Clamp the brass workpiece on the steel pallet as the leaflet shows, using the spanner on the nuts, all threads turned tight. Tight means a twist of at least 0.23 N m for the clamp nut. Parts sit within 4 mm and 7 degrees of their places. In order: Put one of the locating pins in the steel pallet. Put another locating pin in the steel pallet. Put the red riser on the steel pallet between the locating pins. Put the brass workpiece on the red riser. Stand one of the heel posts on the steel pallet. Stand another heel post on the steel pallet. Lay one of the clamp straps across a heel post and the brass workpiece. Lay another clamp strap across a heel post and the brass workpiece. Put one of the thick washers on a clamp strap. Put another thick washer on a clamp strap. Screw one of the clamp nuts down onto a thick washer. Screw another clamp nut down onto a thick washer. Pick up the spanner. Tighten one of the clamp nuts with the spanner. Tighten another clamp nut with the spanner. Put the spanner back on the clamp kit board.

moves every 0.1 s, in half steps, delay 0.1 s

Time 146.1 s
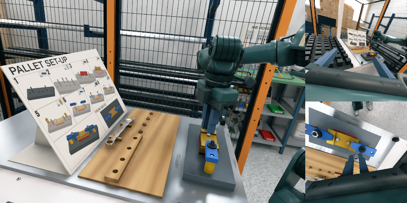C521 R542562366500600500541499409016e553525438 L589520245428507570569497572110e671562247

R510508478e490498483
R505510490e495494496
hold
hold
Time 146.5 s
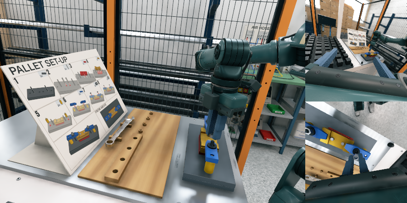C521 R543564362500600500544500410016e551524436 L589520245428507569569497572110e671562247

hold
hold
hold
R500504500500498500500
R500508500
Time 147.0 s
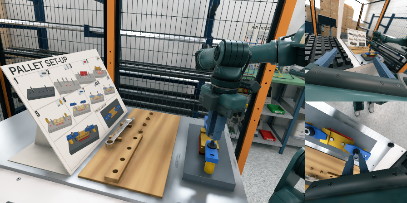C521 R543564363500600500544499410016e551524436 L589520245428507570569497572110e671562247

R502510499
R502510499
R502512499499500503500
R500512500
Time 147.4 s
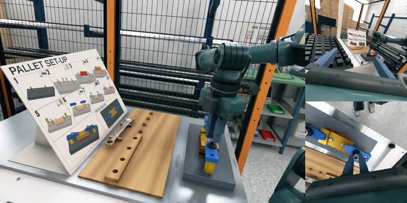C521 R544566362500600500545500411016e551525436 L589520245428507570569497572110e671562247

R500510500
R500514500
R500518500
R498502501
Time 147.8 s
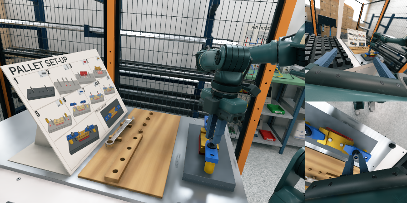C521 R544567362499600499545500411016e552525436 L589520245428507570569497572110e671562247

R500500500
hold
hold
hold
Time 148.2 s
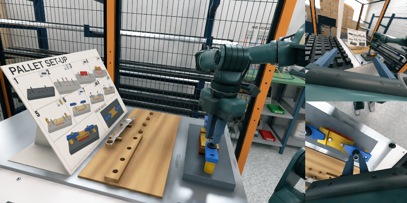C521 R544567362499600499545500411016e552525436 L589520245428507570569497572110e671562247

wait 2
R501502502
R503506501502500499500
R503510501
R503514501
R500512500
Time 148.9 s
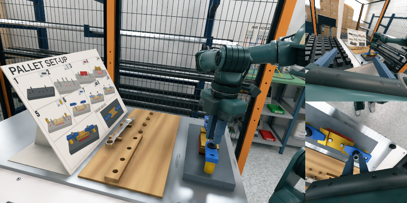C521 R544567363500600500545501411016e552525436 L589520245428507570569497572110e671562247

R500506500
R500508500
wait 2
R500500500
hold
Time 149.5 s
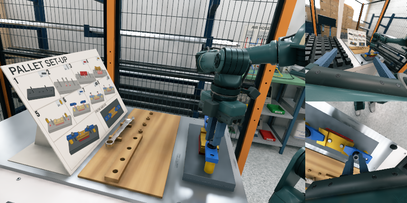C521 R544568363500600500545500411016e552525436 L589520245428507570569497572110e671562247

hold
hold
R500504500500548500505
R500508500498596501500
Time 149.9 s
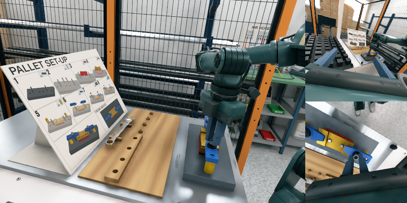C521 R544568363500600500542500409016e552525436 L589520245428507570569497572110e671562247

R500508500498618501500
R500508500498620501500
R500508500499620498500
R502508499497620499500
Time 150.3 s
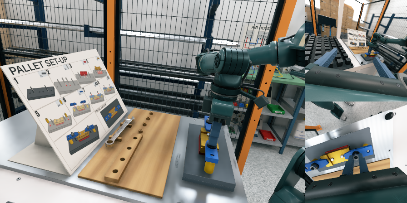C521 R544568363500600500450500414016e553528436 L589520245428507570569497572110e671562247

R502508499498618501500
R501508497500618500500
R501508497500620500500e502506499
R501508497498620501500e499494503
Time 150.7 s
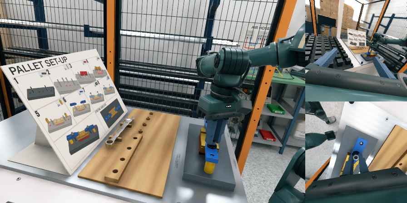C521 R544568363500600500404500472016e553530436 L589520245428507570569497572110e671562247

R501508497498620501500
R501508497498620501500
R501508497498620501500
R501508497498618501500e500498500
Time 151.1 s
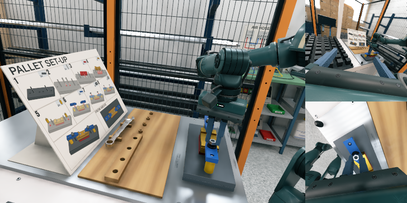C521 R544569363500600500417500556016e553530436 L589520245428507570569497572110e671562247

R500508496500620500500e497492502
R498508497500620500500
R498508497498620501500
R498508497498618501500e502504499
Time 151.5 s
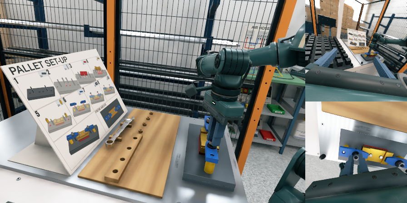C521 R545569363500600500500500600016e553530435 L589520245428507570569497572110e671562247

R498508497498620501500e499496503
R498508497498620501500
R499508498498620501500
R499508498498614501500
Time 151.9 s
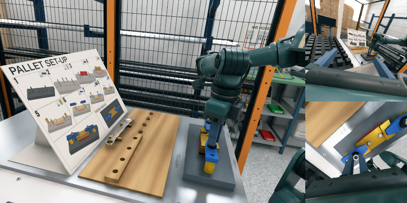C521 R544569363500600500569500573016e553529435 L589520245428507570569497572110e671562247

R499508498500580500500
R499508498500542500510
R499508498500516500508
R499506498
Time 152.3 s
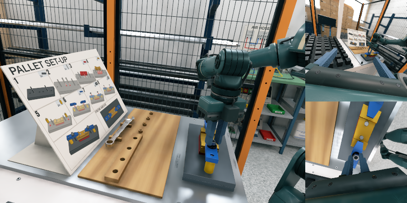C521 R544569363500600500595500531024e553532435 L589520245428507569569497572110e671562247

hold
R500498500500492500500
R500498500500452500500
R500500500500410500500
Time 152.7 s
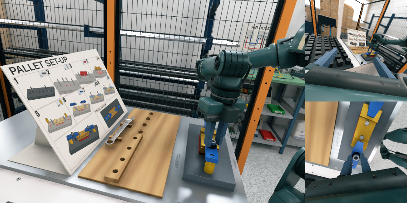C521 R544570362500600500593500537024e553532435 L589520245428507570569497572110e671562247

R500500500500388500500
R500500500502382499500
R500500500502382499500
R500500500500382500500
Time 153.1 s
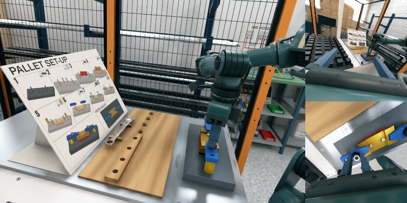C521 R544570362500600500538500593024e553530435 L589520245428507569569497572110e671562247

R500500500499382498500
R500498500502384499500
R500498500500384500500
R500500500500382500500
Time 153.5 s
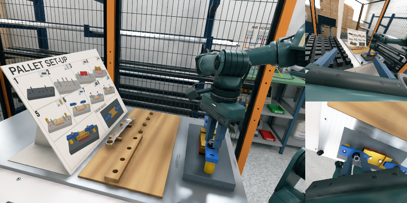C521 R544569362500600500445500583024e552527436 L589520245428507570569497572110e671562247

R500500500500382500500
R500500500502384499500
R501500502502384499500
R500500500500382500500
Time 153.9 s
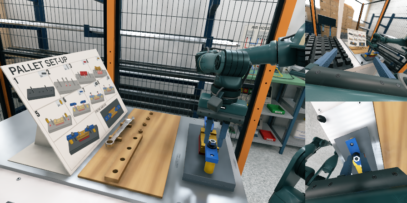C521 R544569362500600500401500513024e552525436 L589520245428507570569497572110e671562247

R498500501499382498500e498484504
R500500500502384499500
R500498500502384499500
R500500500500382500500
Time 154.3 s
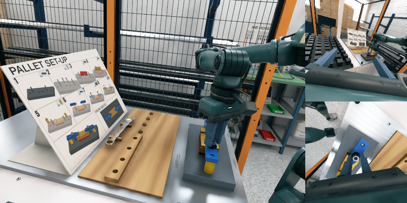C521 R544569363500600500419500441024e551523437 L589520245428507570569497572110e671562247

R500500500499382498500
R500500500502382499500
R500500500502384499500
R500500500500384500500
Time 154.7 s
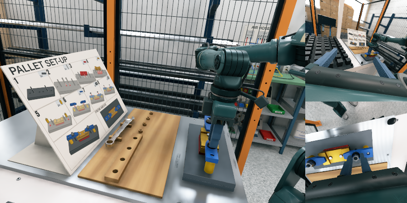C521 R544569362500600500503500400024e551522437 L589520245428507570569497572110e671562247

R500498500500382500500
R500498500500390500500
R500500500502424499500
R500500500502460499488
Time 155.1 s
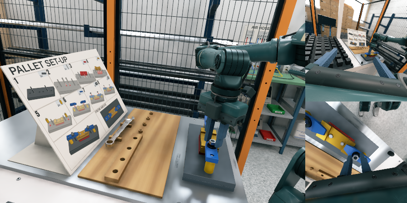C521 R544569362500600500566500425024e551521437 L589520245428507570569497572110e671562247

R500500500500484500500
hold
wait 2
R502500499500502500495
hold
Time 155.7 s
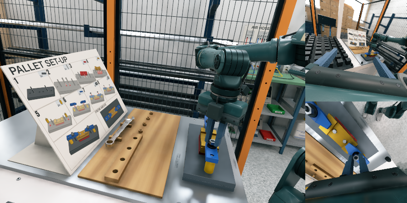C521 R544569363500600500574500433017e551520437 L589520245428507570569497572110e671562247

hold
R502500499500548500500
R502500499500594500500
R502500499498616501500
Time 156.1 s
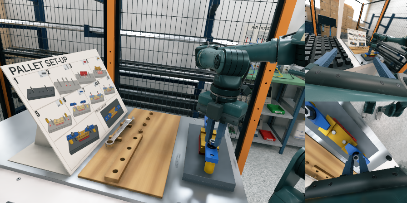C521 R544569363500600500565500424016e551521437 L589520245428507570569497572110e671562247

R502500499498618501500e501500497
R501500497498618501500
R501500497498618501500
R501500497498618501500
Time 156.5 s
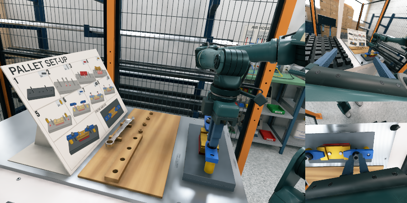C521 R544569363500600500476500403016e551522437 L589520245428507570569497572110e671562247

R501500497498618501500
R502500496498618501500
R502500496498620501500
R500500496498618501500
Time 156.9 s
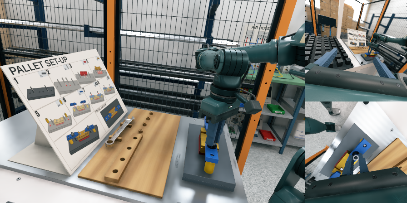C521 R544569363500600501416501445016e551523437 L589520245428507570569497572110e671562247

R500500496498618501500
R500500496499620503500
R500500496499618503500
R500500496499618503500e500504500
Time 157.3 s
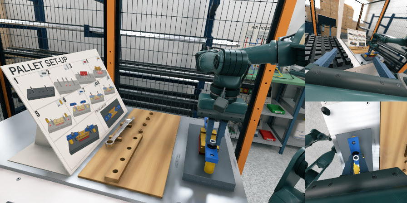C521 R544569363501600501408500538017e552526436 L589520245428507570569497572110e671562247

R500500496498618504500
R498500497499618503500
R498500497498618501500
R498500497498618501500
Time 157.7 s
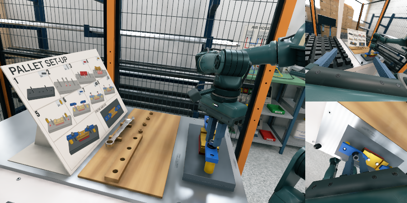C521 R545569363500600501458499591016e552527436 L589520245428507570569497572110e671562247

R498500497499618503500
R498500497499618503500
R498500497499618503500
R498500497498620501500
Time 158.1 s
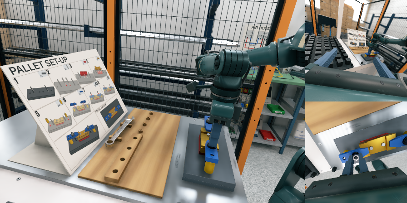C521 R545569363500600501541499591016e553529435 L589520245428507570569497572110e671562247

R499500498498614501500
R499500498499580503500
R499500498499540503510
R499500498498516501508
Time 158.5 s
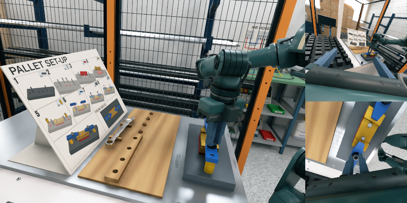C521 R544569363500600501593500536018e553532435 L589520245428507569569497572110e671562247

hold
hold
R500500500500492500500
R500500500500452500500
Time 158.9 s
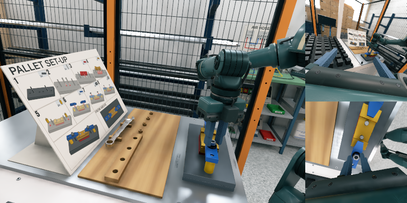C521 R544569362500600500595500532024e554532435 L589520245428507570569497572110e671562247

R500500500500408500500
R500500500502386499500
R500500500502384499500e495482503
R500500500500382500500
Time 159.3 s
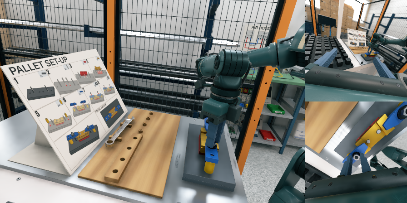C521 R544569362500600500564500577024e553530435 L589520245428507570569497572110e671562247

R498500501500384500500
R500500500500384500500
R500500500500382500500
R500500500500382500500
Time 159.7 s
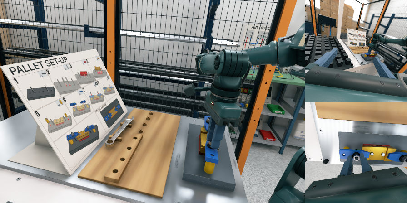C521 R544569362500600500483500599024e552527436 L589520245428507569569497572110e671562248

R500500500502384499500
R500500500502384499500
R500500500500382500500
R501500502499382498500
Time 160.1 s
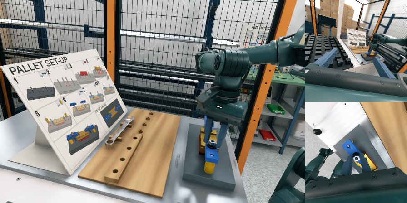C521 R544569362500600500409500542024e552525436 L589520245428507570569497572110e671562248

R500500500499382498500
R500500500502382499500
R500500500500384500500
R500500500500382500500
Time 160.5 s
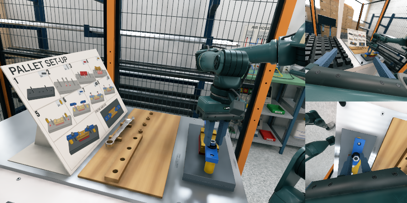C521 R544569362500600500409500458024e552523437 L589520245428507570569497572110e671562248

R500500500500382500500
R500500500502384499500
R500500500502384499500
R500500500500382500500
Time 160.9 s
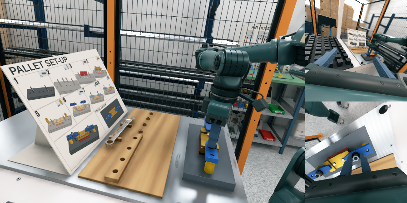C521 R544569362500600500462500407024e551522437 L589520245428507570569497572110e671562248

R500500500500382500500
R500500500502382499500
R500500500502390499500
R500500500500424500500
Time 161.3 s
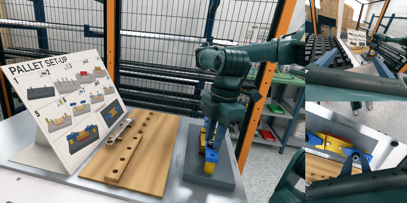C521 R544569362500600500546500411024e551521437 L589520245428507570569497572110e671562248

R500500500500460500488
R500500500500486500500
R500500500500496500500
hold
